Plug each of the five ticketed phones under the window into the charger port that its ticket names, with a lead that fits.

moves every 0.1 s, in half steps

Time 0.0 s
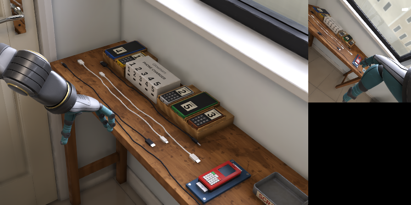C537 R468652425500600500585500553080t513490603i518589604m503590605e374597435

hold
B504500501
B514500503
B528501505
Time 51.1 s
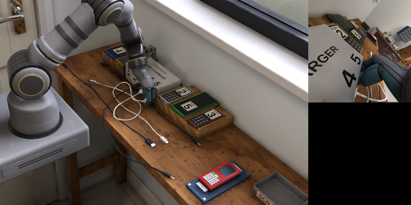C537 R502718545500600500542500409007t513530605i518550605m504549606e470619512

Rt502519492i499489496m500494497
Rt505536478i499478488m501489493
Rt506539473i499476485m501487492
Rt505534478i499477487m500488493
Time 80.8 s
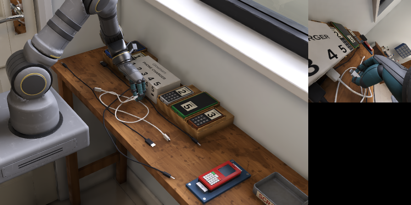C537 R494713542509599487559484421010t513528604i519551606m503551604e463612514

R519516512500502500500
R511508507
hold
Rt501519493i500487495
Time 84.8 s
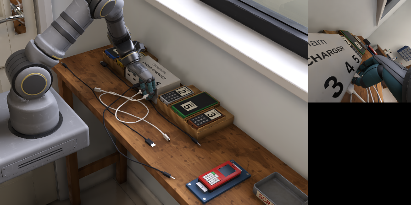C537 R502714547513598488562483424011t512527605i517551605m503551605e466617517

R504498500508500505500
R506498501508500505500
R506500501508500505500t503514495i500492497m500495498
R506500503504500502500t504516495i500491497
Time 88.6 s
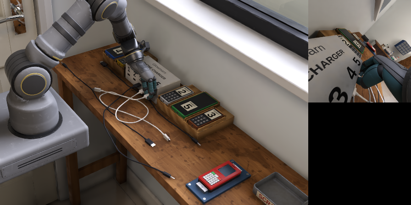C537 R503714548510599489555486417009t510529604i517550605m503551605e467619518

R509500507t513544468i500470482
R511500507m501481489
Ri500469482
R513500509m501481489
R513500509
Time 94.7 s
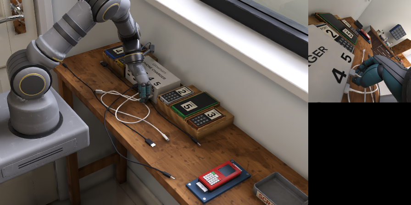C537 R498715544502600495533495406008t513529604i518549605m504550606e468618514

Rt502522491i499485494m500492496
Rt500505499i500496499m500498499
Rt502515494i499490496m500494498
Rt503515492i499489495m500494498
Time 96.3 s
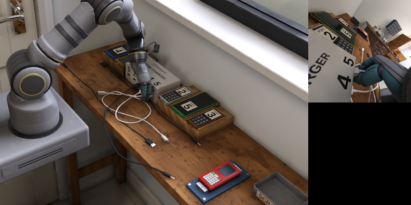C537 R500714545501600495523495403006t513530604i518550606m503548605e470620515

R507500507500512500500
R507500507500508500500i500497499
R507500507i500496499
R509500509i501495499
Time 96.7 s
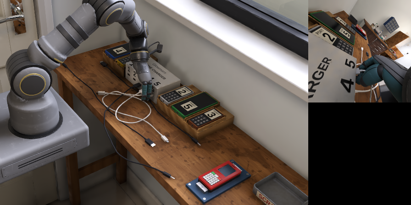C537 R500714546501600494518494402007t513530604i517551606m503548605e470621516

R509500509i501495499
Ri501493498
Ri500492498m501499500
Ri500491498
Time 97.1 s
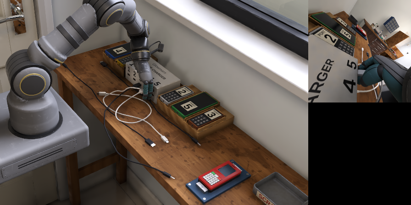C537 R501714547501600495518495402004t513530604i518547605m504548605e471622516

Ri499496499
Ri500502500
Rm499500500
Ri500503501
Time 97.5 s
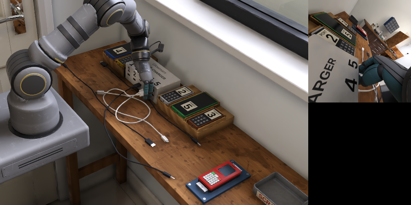C537 R501714547501600495519495402004t513530604i518547605m503548605e471622517

R502500500
hold
hold
hold
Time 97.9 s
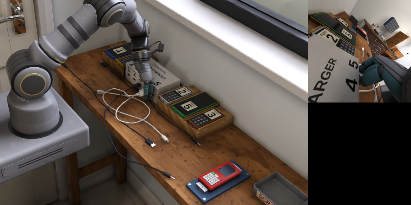C537 R502714547501600495519495402005t513530604i518548606m503548605e471622517

hold
hold
hold
hold
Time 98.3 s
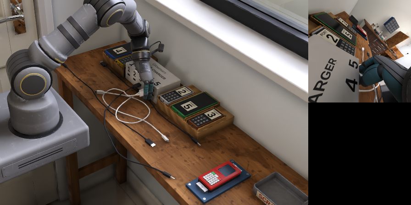C537 R502715547501600495519495402005t513530604i518548606m503548605e471622517

hold
hold
hold
hold
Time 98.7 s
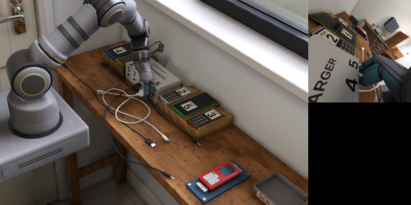C537 R502715547501600495519495402005t513530604i518548606m503548605e471622517

R498496498500496500500
R494492495502492500500
R493486493502484500500
R489482493504476500500
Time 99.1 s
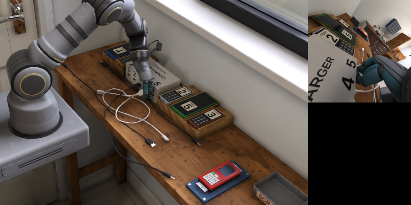C537 R501714547501600495522495403005t513530604i518548606m503548605e470621516

R478476496504470502500
R468472499506466503500
R466472503504466502500
R468476503504468502500
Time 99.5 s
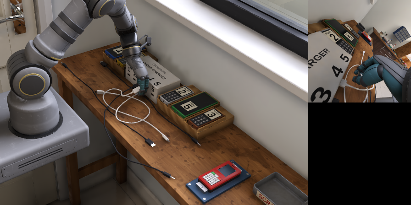C537 R496709547501600498541498409005t513530604i518548606m503548605e465614512

R473482505504474502500
R480488504502482502500
R488492503
R496496500500494500500
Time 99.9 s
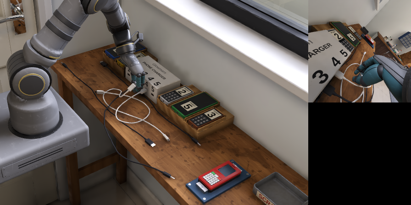C537 R493707548500600499550500414005t513530604i518548606m503548605e462611511

hold
hold
hold
hold
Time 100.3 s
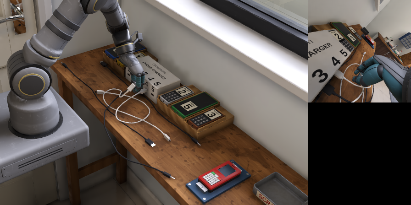C537 R493707547500600500551499414005t513530604i518548606m503548605e462610510

hold
hold
R498496504500498500500
R493494507500494500500
R487490513500488500500
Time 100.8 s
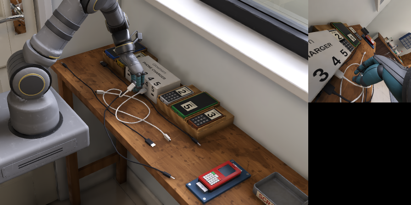C537 R492707548500600499552499415005t513530604i518548606m503548605e461610511

R482488516500482500500
R478484524502478500500
R473482529502476500500
R471484533500476502500
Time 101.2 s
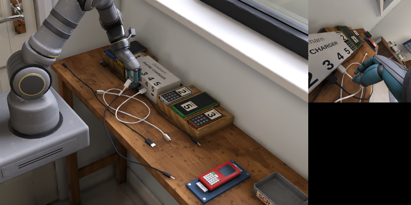C537 R489705551500600500561500421005t513530604i518548606m503548605e459608511

R468484535500474502500
R468488537500474500500
R468490537500474500500
R472492535500474500500
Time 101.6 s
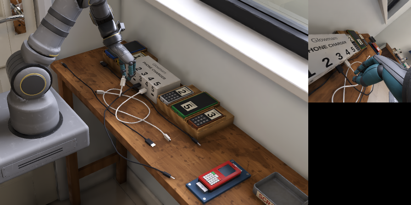C537 R483702557500600500572500431005t513530604i518548606m503548605e457607512

R477494530500476500500
R482496522500482500500
R486498517500488500500
hold
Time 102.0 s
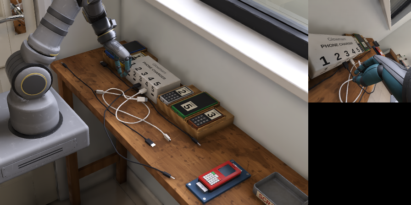C537 R480702562500600500579500439005t513530604i518548606m503548605e456607513

R498500504500496500500
hold
hold
R507498489502504504500t500498500i500503500m500503500
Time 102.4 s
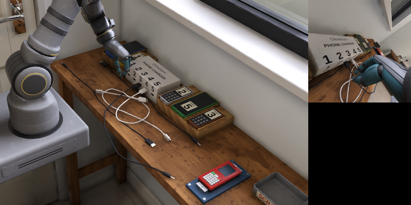C537 R480702562500600500581500441005t513530604i518548606m503548605e456607514

R516498476501512508500t500496500i500504500m500504500
R524498464500522516500
R528498459500530522500
R528498457500534524500
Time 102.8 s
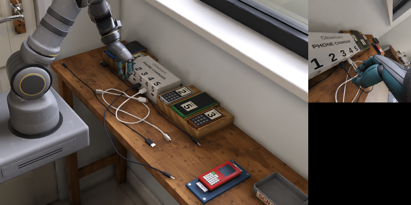C537 R482702558493600500574505433012t513527604i518552606m503551605e457607511

R529498455501536526500
R529500455503538526500
R531502455505538527500
R529508455507538527500
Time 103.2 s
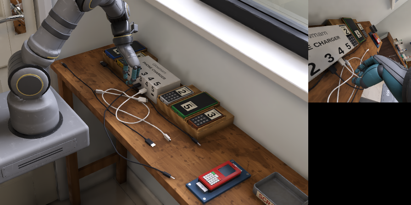C537 R486702551479598505557516420012t513527604i518552606m503552605e460607506

R529512455507538527500
R527514454510538525500
R526516456512538525500
R526520456514538523500
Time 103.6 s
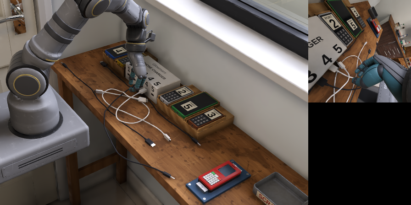C537 R490704544467593515536527411012t513527604i518552606m503552605e464609501

R524524458514538523500
R522524462512530517500
R519522470509522513500
R512514479505514507500
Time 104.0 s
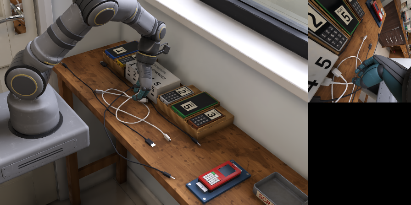C537 R494707538461588528516537408012t513527604i518552606m503552605e468611495

hold
hold
R500500498500500500500
hold
hold
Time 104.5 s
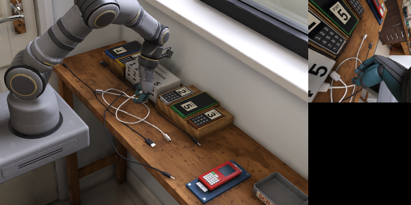C537 R494708537461587531512538408012t513527604i518552606m503552605e468612494

R504504504502502504500
R507508511501506508500
R509510513505512513500e529530493
R509510515508516519500e536538483
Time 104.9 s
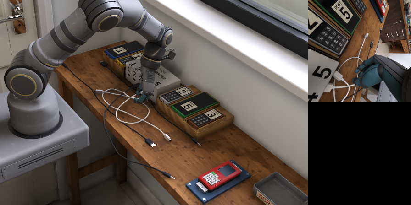C537 R495709538458585533507539408012t513527604i518552606m503552605e471614494

R509510513510520521500e541546472
R509512513512522523500e541550468
R507514513514522523500e540554464
R503516512516522522500e534552461
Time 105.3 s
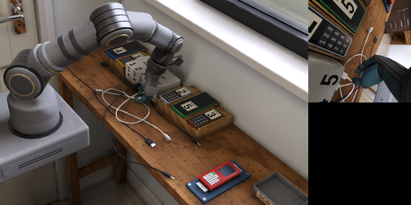C537 R496711541452576544491545411012t513527604i518552606m503552605e477622490

R499516512514518519500e527548467
R497516510511514513500e521538474
R495514510505508509500e516530483
R493514509e511524489
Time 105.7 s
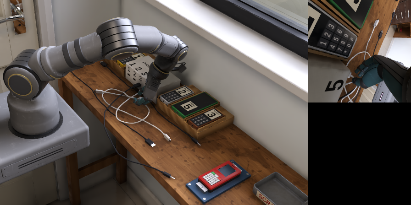C537 R495714543450570552480549415012t513527604i518552606m503552605e481629485

R493514509e511522493
R491514509e509520493
R493512507
R493510507
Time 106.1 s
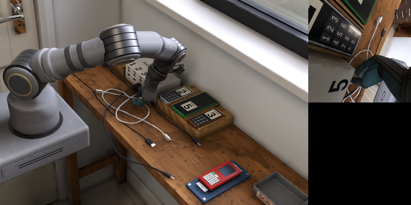C537 R494716544450570552480549415012t513527604i518552606m503552605e483632484

hold
hold
hold
Rt500503500i500496500m500497500
Rt501506499i500496499m501498499
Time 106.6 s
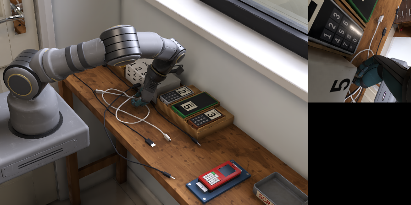C537 R494716545450570552480549415010t513528604i518550606m503550605e483633484

Rt502523491i499485494m501492496
Rt500503500i500498500m500499500
Rt502517493i499488495m500494498
Rt505532479i498476486m500488494
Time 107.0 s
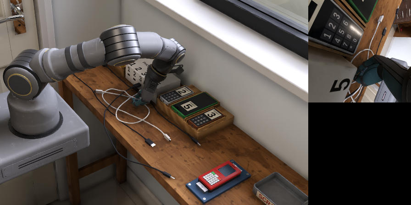C537 R494716545450570552480549415000t513535603i517546605m503547604e483633484

Rt507539470i498470481m501484491
Rt506532478i498475486m501488494
Rt506524484i499484490m502491496
Rt506522487i499487492m502492497
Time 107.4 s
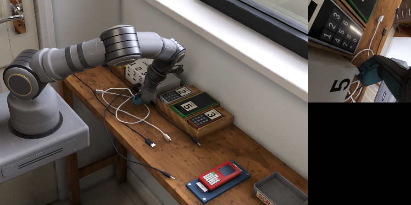C537 R494716545450570552480549415000t511540600i517539602m502545602e483633484

Rt505517491i499490495m502494499
Rt504510496i499494498m501496500
Rt503503500i500498500m501498501
Rt503498502i500500501m500500501
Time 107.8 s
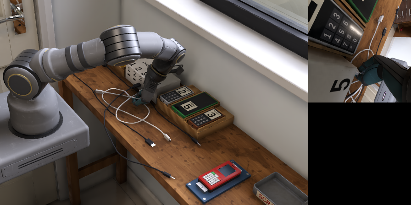C537 R494716545450570552480549415000t510540601i517542604m504545604e483633484

Rt503497502
Rt502496502i500499500
Ri500499500
R500498500500500498500
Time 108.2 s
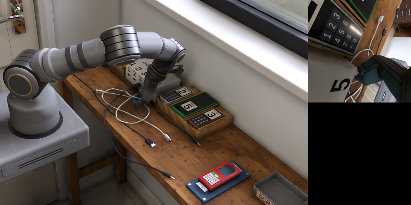C537 R494716545450570552480549415000t510538602i518542605m503545605e483633484

R500494498496498496500
R498492498491494491500
R496488498485490486500t502497501i500501500
R496488498482488482500
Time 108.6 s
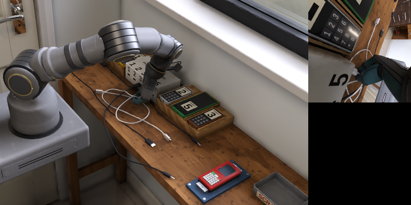C537 R493715544452575546486545412000t510537603i518543605m503545605e482631486

R496486496480486478500t502497501
R496486496480484474500t502494502i500504501m500502501
R496488496480484474500i500504500
R496488496481484472500t501497501i500503500
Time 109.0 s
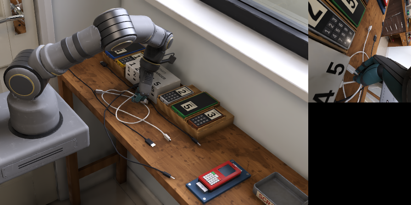C537 R493714543459584535497538407001t512532604i518546605m503546605e479625490

R497488494481484472500
R497488494483484472500
R497490494485484472500
R497490494486486475500
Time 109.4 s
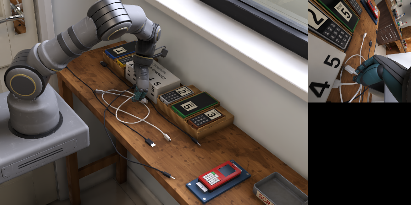C537 R493712542472593522513526404003t513532604i518547605m503547606e476620494

R497490492490488481500
R499492492493492487500
hold
R500498498
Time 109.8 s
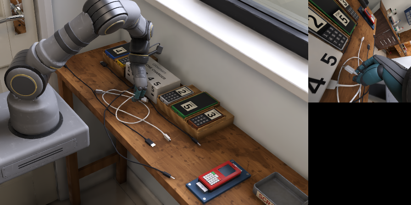C537 R493711541478596517518521404003t513532604i518547605m503547606e473617496

hold
hold
hold
hold
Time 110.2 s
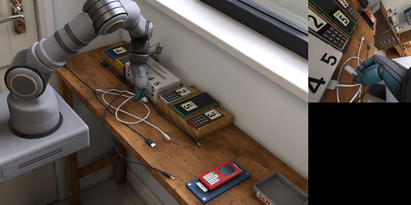C537 R493711541478596517519521404003t513532604i518547605m503547606e473617496

R497500494498506498500
R493502487495512493500
R488502483489522487500
R484504480484530482500
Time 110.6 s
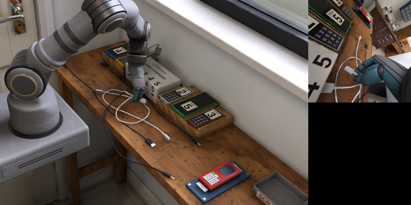C537 R492712539482597516514519403003t513532604i518547605m503547606e472616496

R484506478480536480500
R484510480478538480500
R487516485478536482500
R491522491479530486500
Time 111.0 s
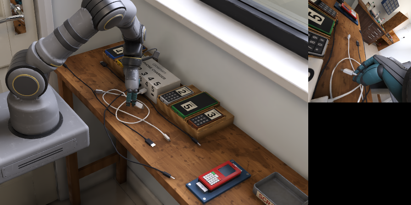C537 R489714536497600505493505400003t513532604i518547605m503547606e472616500

R496524496485522490500
R498524500
R500520500
R500516500t500497500i500502500m500503500
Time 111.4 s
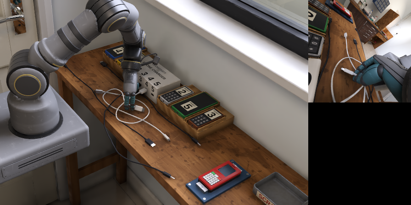C537 R489717535500600500486500401003t513532604i518547605m503547606e474620504

Rt500494500i500506500m500506500
Ri500505500
hold
hold
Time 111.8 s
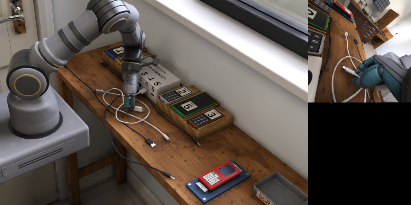C537 R489718535500600500486500401014t512526604i518553605m503552606e474620504

hold
hold
hold
hold
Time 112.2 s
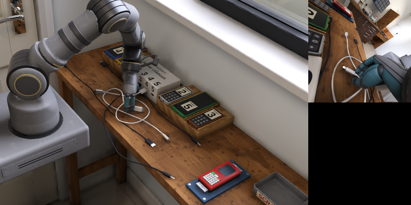C537 R489718535500600500486500401014t513526604i518553605m503553606e474620504

R502492500
R502484500
R504468500500498500500
R506458501500494500500
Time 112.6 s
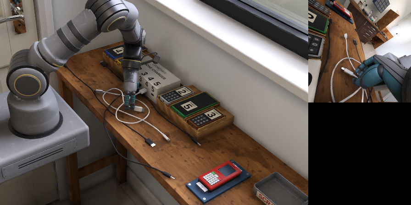C537 R489715536500600500486500401014t513526604i518553605m503553606e474619504

R510456503500486500500
R510462503500482500500
R508474503500484500500
R506486501
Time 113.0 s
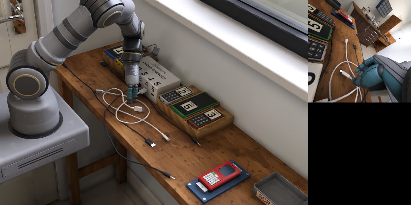C537 R491710536500600500495500400014t513526604i518553605m503553606e471616503

hold
hold
hold
hold
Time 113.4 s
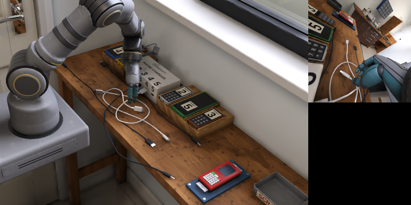C537 R491709536500600500496500400014t513526604i518553605m503553606e470615503

hold
hold
hold
hold
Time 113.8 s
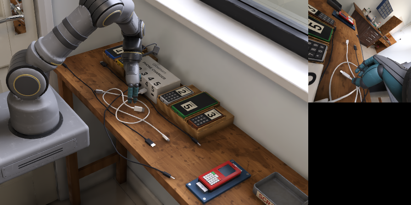C537 R491709536500600500496500400014t513526604i518553605m503553606e470615503

hold
hold
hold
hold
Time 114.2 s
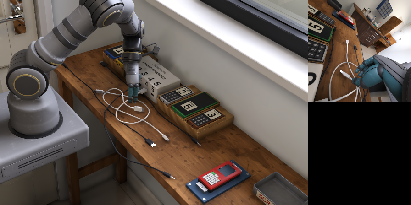C537 R491709536500600500496500400014t513526604i518553605m503553606e470615503

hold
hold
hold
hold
